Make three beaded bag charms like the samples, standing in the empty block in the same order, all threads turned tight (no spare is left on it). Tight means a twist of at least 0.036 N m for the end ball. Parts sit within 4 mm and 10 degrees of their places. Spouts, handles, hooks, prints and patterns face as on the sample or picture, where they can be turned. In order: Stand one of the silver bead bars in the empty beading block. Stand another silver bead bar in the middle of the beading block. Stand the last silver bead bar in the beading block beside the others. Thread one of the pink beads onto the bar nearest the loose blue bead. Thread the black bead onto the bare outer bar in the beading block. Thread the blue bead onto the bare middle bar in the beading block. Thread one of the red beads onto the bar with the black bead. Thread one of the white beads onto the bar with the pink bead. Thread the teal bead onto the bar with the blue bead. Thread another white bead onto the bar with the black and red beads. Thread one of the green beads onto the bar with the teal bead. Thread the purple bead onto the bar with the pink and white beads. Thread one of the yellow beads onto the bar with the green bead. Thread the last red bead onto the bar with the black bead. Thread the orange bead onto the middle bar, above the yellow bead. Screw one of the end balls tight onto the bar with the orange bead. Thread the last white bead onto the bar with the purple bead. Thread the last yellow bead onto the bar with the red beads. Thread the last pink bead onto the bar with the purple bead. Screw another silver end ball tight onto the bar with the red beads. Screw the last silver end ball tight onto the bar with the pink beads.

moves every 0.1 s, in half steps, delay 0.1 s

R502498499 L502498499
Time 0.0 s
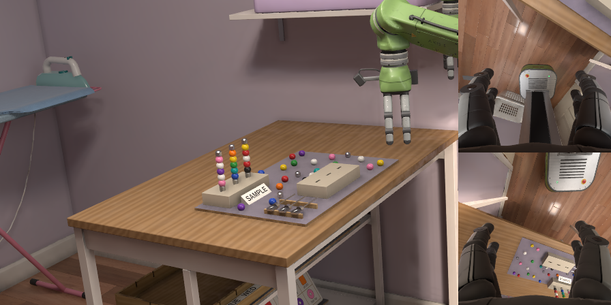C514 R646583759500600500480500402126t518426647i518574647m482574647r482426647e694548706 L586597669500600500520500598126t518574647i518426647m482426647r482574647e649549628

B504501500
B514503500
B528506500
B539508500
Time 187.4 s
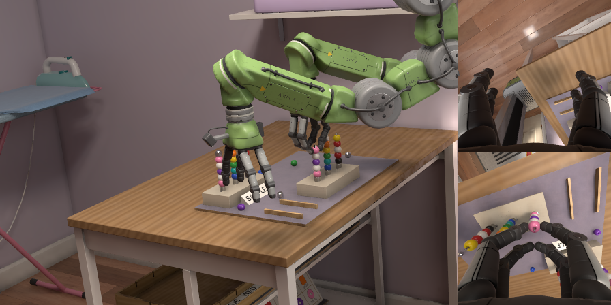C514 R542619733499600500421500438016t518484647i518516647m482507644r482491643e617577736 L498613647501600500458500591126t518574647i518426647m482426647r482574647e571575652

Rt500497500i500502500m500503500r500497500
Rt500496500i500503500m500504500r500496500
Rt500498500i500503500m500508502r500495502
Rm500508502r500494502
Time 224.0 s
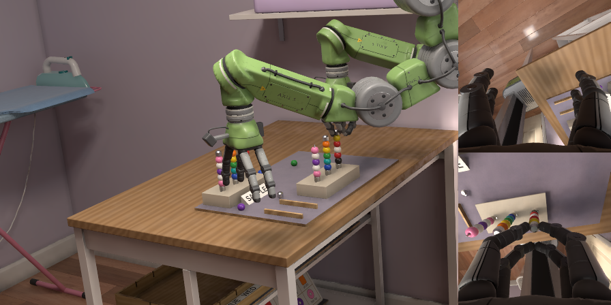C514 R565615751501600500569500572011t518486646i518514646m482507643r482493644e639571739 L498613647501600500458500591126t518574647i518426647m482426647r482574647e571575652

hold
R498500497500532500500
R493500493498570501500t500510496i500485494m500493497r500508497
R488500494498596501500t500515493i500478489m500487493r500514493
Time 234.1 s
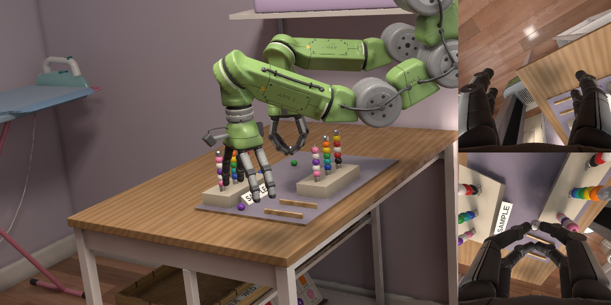C514 R529617730499600500599501489011t518487646i518514646m482507644r482493644e606558734 L498613647501600500458500591126t518574647i518426647m482426647r482574647e571575652

R533474498500408497500e523496501
R533474498500406500500e526502501
R536476499500406500500i501490496e527508500
R540478498499408498500e527514500
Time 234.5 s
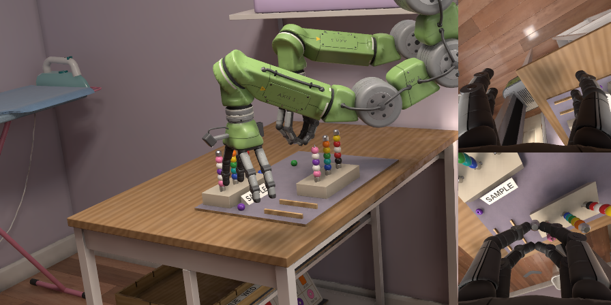C514 R535612730499600500584500554011t518487646i518514646m482507644r482493644e612557734 L498613647501600500458500591126t518574647i518426647m482426647r482574647e571575652

R548478498500412497500e533520501 Le497500500
R554480496502418499500
R549496497500440500500
R540512498499466498500
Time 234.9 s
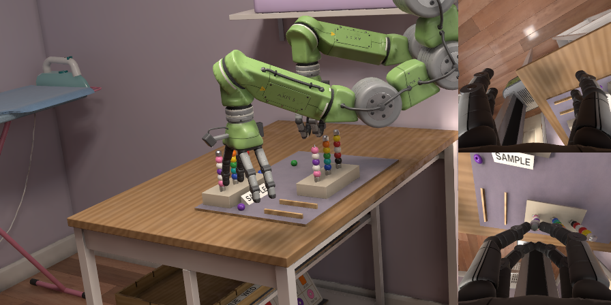C514 R545608729499600501538500592011t518487646i518514646m482507644r482493644e620560734 L498613647501600500458500591126t518574647i518426647m482426647r482574647e571575652

R523514501499486498500t500505498i501492498m500499500r500501500
R508506501t500503499i501495499m500502501r500498501
Ri501496499m500503501r500497501
Ri501495498
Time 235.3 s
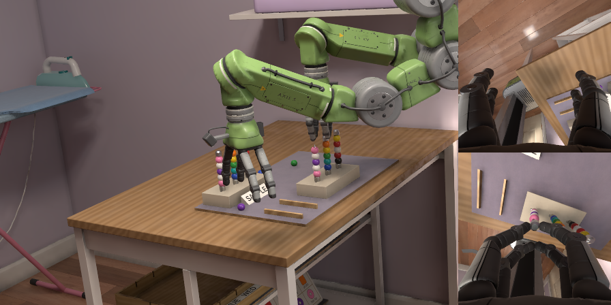C514 R549610729500600500529500596011t518487647i518515647m482508644r482492644e625560735 L498613647501600500458500591126t518574647i518426647m482426647r482574647e571575652

R503500500i501495498
R504510499
R505520497
R503522498e499522498 Le498498501
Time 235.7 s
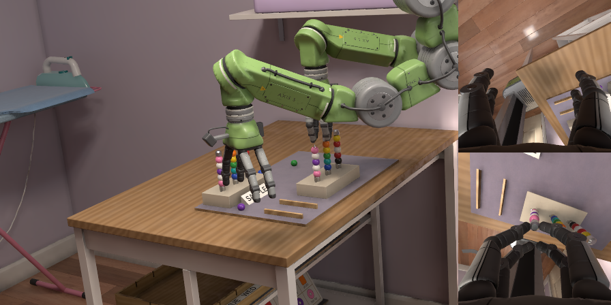C514 R549612729500600500529500596012t518487647i518515646m482510645r482490645e625561735 L498613647501600500458500591126t518574647i518426647m482426647r482574647e571575652

R503518500e497524500 Le500496500
R501512502
hold
hold
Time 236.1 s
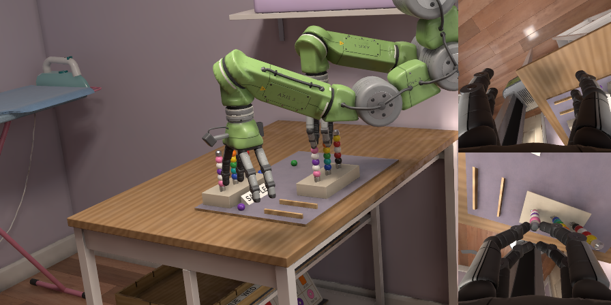C514 R549615728500600500529500596011t518487647i518515646m482510645r482490645e625565734 L498613647501600500458500591126t518574647i518426647m482426647r482574647e571574652

Ri501494498m500499500r500501500
R503500500502504499500i501495499m500500501r500500501
R502500496502532499500i501495499
R497500490500564500500i501495499
R493500487500590500500i501495498m500500499r500500499
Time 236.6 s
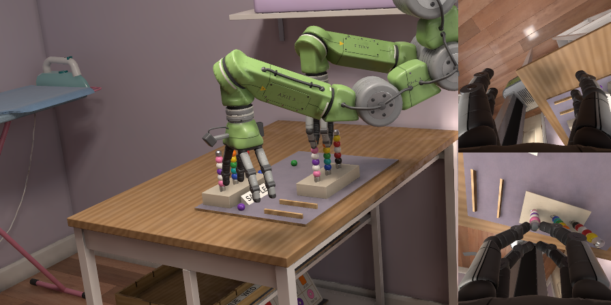C514 R549615728500600501538499593011t518487647i518515646m482510646r482490645e624565734 L498613647501600500458500591126t518574647i518426647m482426647r482574647e571574652

R491500487500604500500i501494498m500499499r500501499
R487500489501612502500t500504498i501493497m500498498r500502498
R485500493501614502500t500505498i501492497m500497499r500503499
R484500499498614501500t500506498i501491497m500497499r500503499
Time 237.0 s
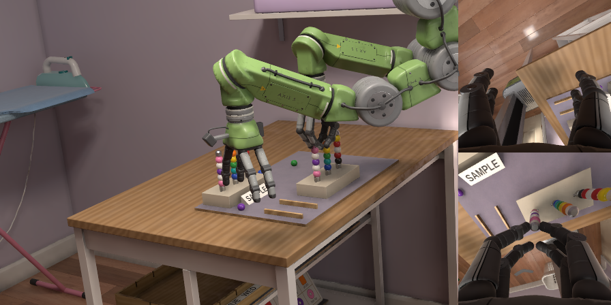C514 R546615725501600501589499545011t518487646i518514646m482509645r482491644e621569733 L498613647501600500458500591126t518574647i518426647m482426647r482574647e571574652

R484498502498612501500i501491497m500496499r500504499
R484498504500612500500t500506497i502491497m500497499r500503499
R484498509500614500500i502491497
R487500512501614502500i502491496
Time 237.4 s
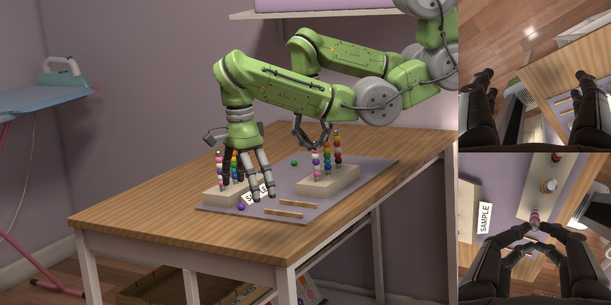C514 R542615725501600500594500465010t518487646i518514646m482507644r482493644e616573733 L498613647501600500458500591126t518574647i518426647m482426647r482574647e571574652

R490498514501612502500i502491497
R494498516500612500500t500506498i502491497e491502504
R496498518500614500500i502491497e496494505
R500498520501614502500i502491497e499496506
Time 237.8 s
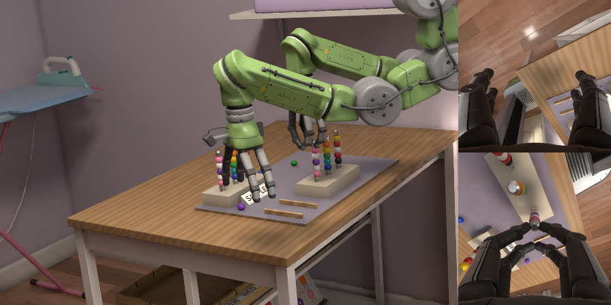C514 R540615728501600500538500408010t518487646i518514646m482507644r482493644e613575734 L498613647501600500458500591126t518574647i518426647m482426647r482574647e571574652

R504498519501612502500i502491497e502502506
R508498519500612500500i502491497e505502507
R512498516500614500500i502491497e506502505
R515498514500614500500i502491497e509502506
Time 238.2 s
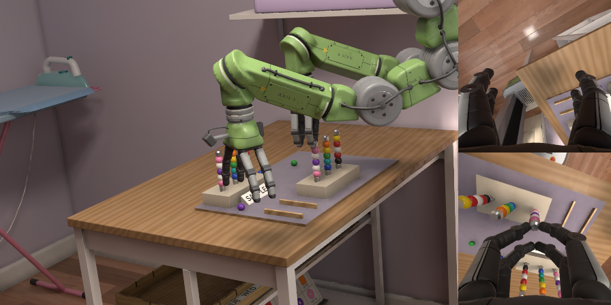C514 R540615732500600500458501409010t518487646i518514646m482507644r482493644e614575735 L498613647501600500458500591126t518574647i518426647m482426647r482574647e571574652

R517498513501614502500i502491497e513502505
R519500509500612500500i502491497e515502504
R521500505500612500500i502491496e518498502 Le498502501
R523498501500614500500i502491497e517500503
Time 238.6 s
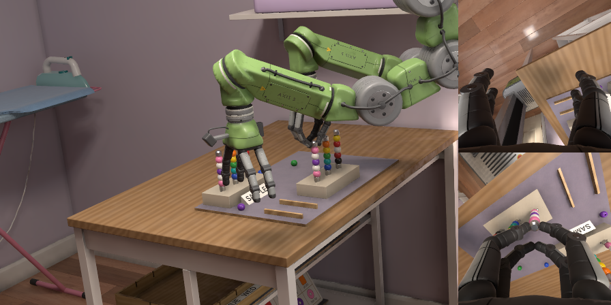C514 R543615735500600500405500469010t518487646i518514646m482507644r482493644e616575736 L498613647501600500458500591126t518574647i518426647m482426647r482574647e571574652

R522498499500612500500i502491497e513508501
R518498494500600500500i502491497e510514497
R515498494500582500500t500505498i501493497m500498499r500502499e508510497
R509500496500548500500t500502499i500498499m500499500r500501500
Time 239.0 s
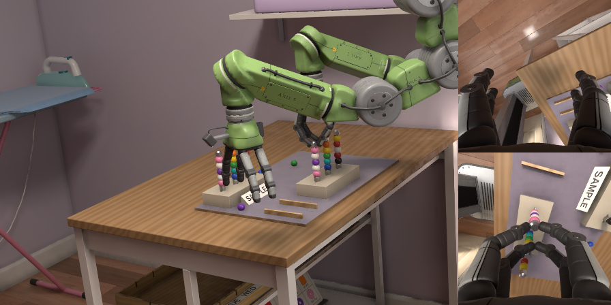C514 R547615734500600500411500546010t518487646i518514646m482507644r482493644e620577736 L498613647501600500458500591126t518574647i518426647m482426647r482574647e571575652

R504500499500518500500t500499500i500501500m500501500r500499500
Rt500498500i500501500m500502500r500498500
Rt500498500i500502500m500502500r500498500
Rt500498500i500502500m500503500r500497500
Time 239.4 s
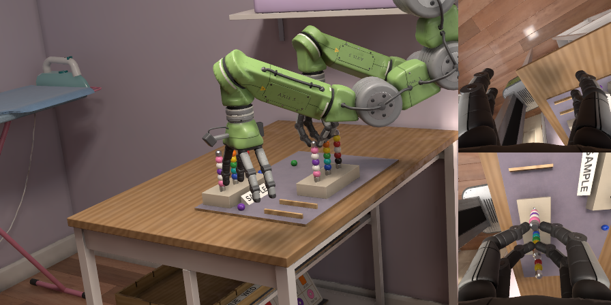C514 R547615734500600500423500564013t518486646i518515646m482508644r482492644e620578736 L498613647501600500458500591126t518574647i518426647m482426647r482574647e571575652

Rt500497500i500503500m500503500r500497500
R503498500i500502500m500506501r500494501
Rm500507502r500493502
Rm500506502r500494502
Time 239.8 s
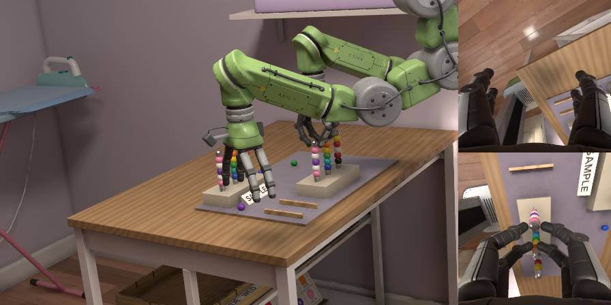C514 R547615734501600500423500564019t518483646i518518646m482511644r482489644e620578736 L498613647501600500458500591126t518574647i518426647m482426647r482574647e571575652

hold
Rm500502501r500497501
hold
Rm500501500
Rm500501500
R501498502500496500500
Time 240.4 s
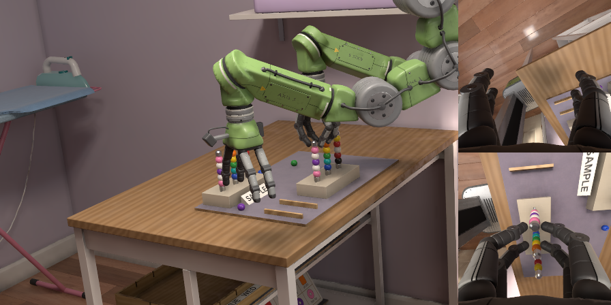C514 R547615734501600500423500564020t518482646i518518646m482518646r482482646e620578736 L498613647501600500458500591126t518574647i518426647m482426647r482574647e571575652

R497496502501468502500
R491494501501434502500
R487494502500406500500
R485494503500390500500
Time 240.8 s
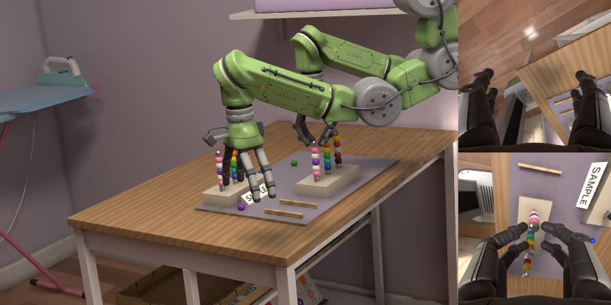C514 R546615734500600501407500536020t518482646i518518646m482518646r482482646e620576736 L498613647501600500458500591126t518574647i518426647m482426647r482574647e571575652

R486494500500384500500
R486496498500384500500
R488498494500384500500
R489498491500382500500e493472497 Le498502501
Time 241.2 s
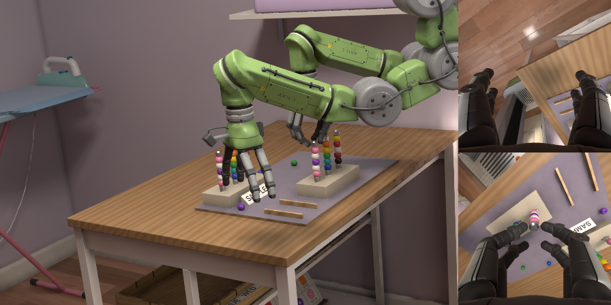C514 R542614734500600501411500455020t518482646i518518646m482518646r482482646e617572736 L498613647501600500458500591126t518574647i518426647m482426647r482574647e571575652

R491498487500382500500
R494498485501384502500
R498498484501384502500
R501498484500382500500
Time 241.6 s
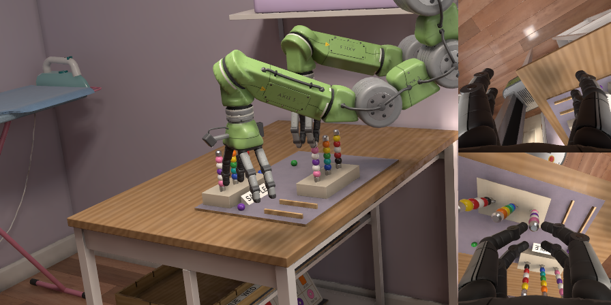C514 R540614731499600501475501403020t518482646i518518646m482518646r482482646e616567735 L498613647501600500458500591126t518574647i518426647m482426647r482574647e571575652

R506498484500382500500
R508498484500384500500
R511498485500384500500
R513498488500384500500e510498497
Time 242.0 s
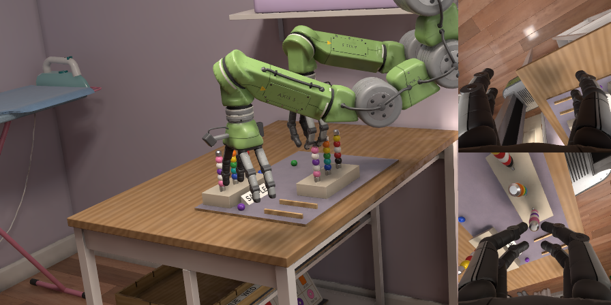C514 R541614727499600500557501418020t518482646i518518646m482518646r482482646e617563734 L498613647501600500458500591126t518574647i518426647m482426647r482574647e571575652

R519500492500382500500e512508499
R520500493500382500500e512510499
R520498498500384500500e513506501
R518498502500384500500e513506501
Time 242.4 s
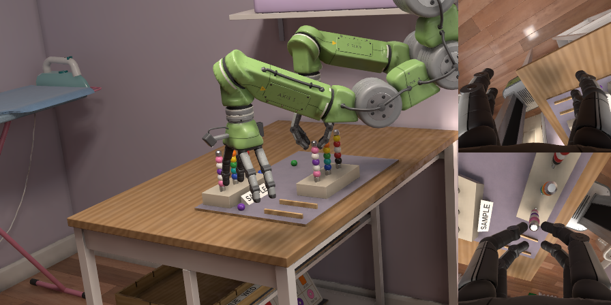C514 R544614725499600500599501489020t518482646i518518646m482518646r482482646e620564733 L498613647501600500458500591126t518574647i518426647m482426647r482574647e571575652

R519498506500382500500e512508503
R519498509500382500500e512508503
R517502513500382500500e511504505
R513504515500384500500e508504504
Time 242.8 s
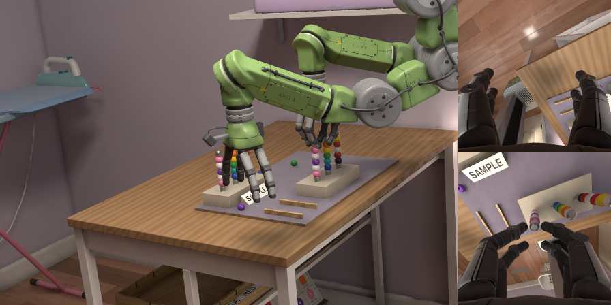C514 R547614727500600499574501567020t518482646i518518646m482518646r482482646e623565734 L498613647501600500458500591126t518574647i518426647m482426647r482574647e571575652

R510506515502396499500e505504504
R507504513501416502500t500502500i500498500m500498500r500502500e502506503
R503502508500450500500i500497499m500497499r500503499e501504502
R504500502500480500500t500505499i500492498m500492498r500508498e498502501
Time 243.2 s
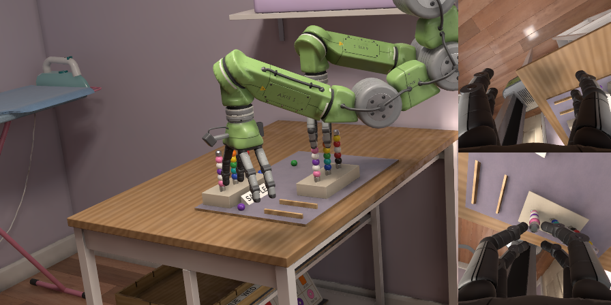C514 R549615729500600500515500599018t518483646i518517646m482517646r482482646e624566735 L498613647501600500458500591126t518574647i518426647m482426647r482574647e571575652

R503498500t500500501i500500501m500500501r500501500
Rt500503499i500496499m500497499r500504499
Rt500506498i500492497m500493498r500507498
Rt500508497i500490496m500491496r500509497
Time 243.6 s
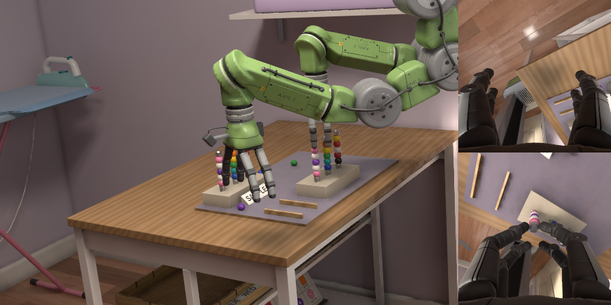C514 R549615729500600500511500599013t518485646i518515646m482514646r482487645e624566735 L498613647501600500458500591126t518574647i518426647m482426647r482574647e571575652

Ri500491497m500493498r500506498
Rr500503499
Ri500491497
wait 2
R502500496500534500500
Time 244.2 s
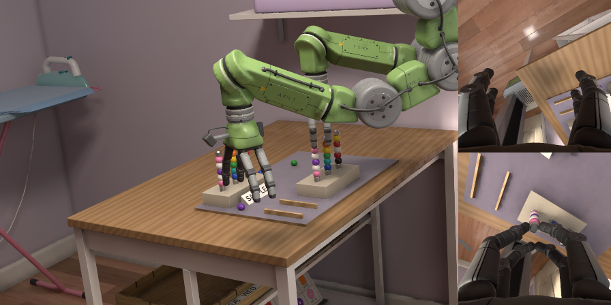C514 R549615729500600500511500599011t518486646i518514646m482507644r482493644e624566735 L498613647501600500458500591126t518574647i518426647m482426647r482574647e571575652

R500500490500570500500
R497498485500596500500
R492498486500608500500
R491500487500616500500
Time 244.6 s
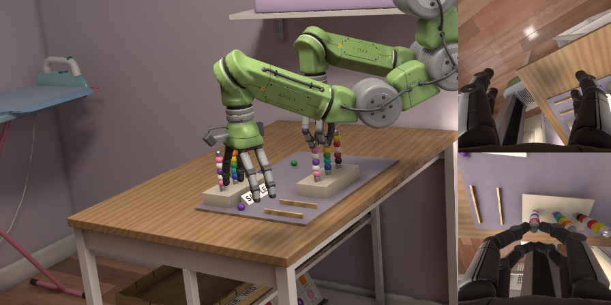C514 R548615727500600500559500580011t518486646i518514646m482507644r482493644e623569734 L498613647501600500458500591126t518574647i518426647m482426647r482574647e571575652

R487500489500618500500
R485498493500616500500
R486498498500616500500
R486500500500618500500
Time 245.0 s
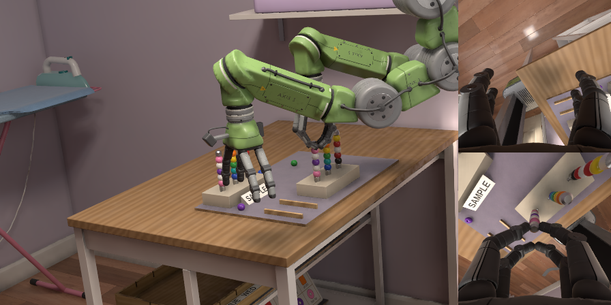C514 R545615725500600500598500519011t518486646i518514646m482507644r482493644e619573733 L498613647501600500458500591126t518574647i518426647m482426647r482574647e571575652

R485500506501618502500
R487498509501616502500e484502502
R489498513500616500500e488494504
R490500514498616501500e491496504
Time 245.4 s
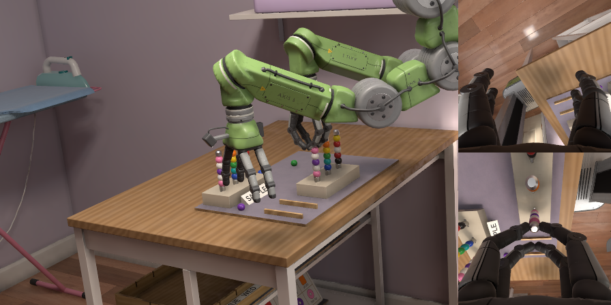C514 R541615727500600500572500431011t518486646i518514646m482507644r482493644e615575733 L498613647501600500458500591126t518574647i518426647m482426647r482574647e571575652

R494500516498618501500e492502503
R498498518500618500500e495502503
R501498519500618500500e498500504
R506500518500618500500e503500505
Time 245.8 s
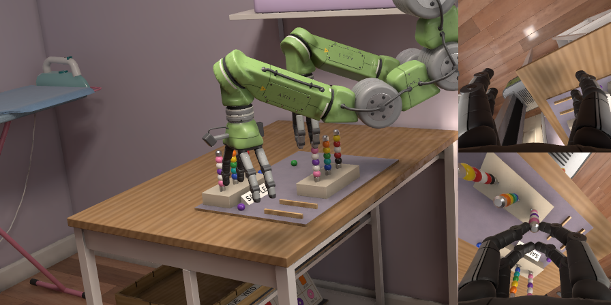C514 R540615730500600500496500400011t518486646i518514646m482507644r482493644e613575734 L498613647501600500458500591126t518574647i518426647m482426647r482574647e571575652

R510500517500616500500e506500505
R513498515500616500500e510500503
R515498514500618500500e511502505
R517500510500618500500e512502503
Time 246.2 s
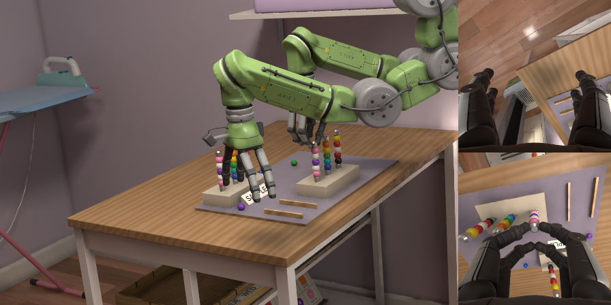C514 R541615733500600500422500437011t518486646i518514646m482507644r482493644e615575735 L498613647501600500458500591126t518574647i518426647m482426647r482574647e571575652

R519500506500616500500e514502502
R521500502500616500500e514502502
R520500500500614500500e513506501
R518500497500604500500e512510499
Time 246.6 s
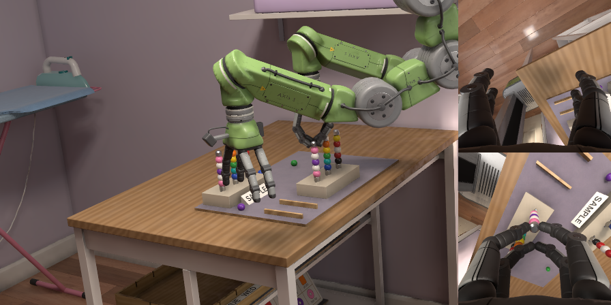C514 R545615734500600500401500517011t518486646i518514646m482507644r482493644e618576736 L498613647501600500458500591126t518574647i518426647m482426647r482574647e571575652

R514498495500586500500t500504499i500493498
R509500496500552500500t500501500i500498500m500499500r500501500
Rt500499500i500501500m500501500r500499500
Rt500499500m500502500r500498500
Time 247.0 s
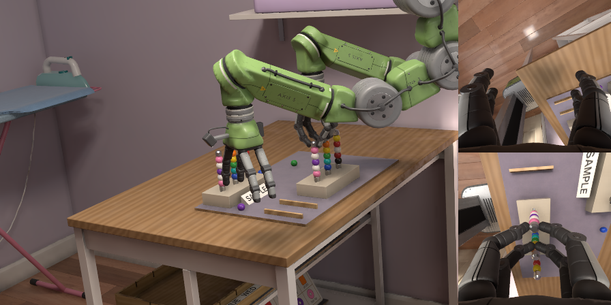C514 R547615733500600500423500563012t518486646i518514646m482507644r482493644e620578736 L498613647501600500458500591126t518574647i518426647m482426647r482574647e571575652

Rt500498500i500502500m500502500r500498500
Rt500498500i500503500m500503500r500497500
Ri500502500
Rm500505501r500495501
Rt500499500i500501500m500506502r500494502
